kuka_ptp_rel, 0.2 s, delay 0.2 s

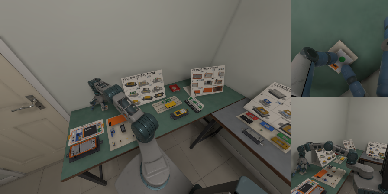R joints 21 -30 65 44 0 71 25, 745 19 852, 0 0 -100, 96 -27 0, 16, tips 0 -18 156, 107 0 151, 0 17 157, -108 0 151. Torso joints 578. Base. Camera 4 110 1556, 56 -47 -68, -64 -77 0

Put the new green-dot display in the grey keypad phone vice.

PTP_REL {A1 0.71, A2 -1.21, A3 -3.41, A4 1.52, A5 1.32, A6 1.56, A7 -0.77}
GRIP(1.1)
SET_index({index_x 1.4, index_y 0.0, index_z -0.8})
SET_ring({ring_x -1.5, ring_y 0.0, ring_z -1.3})
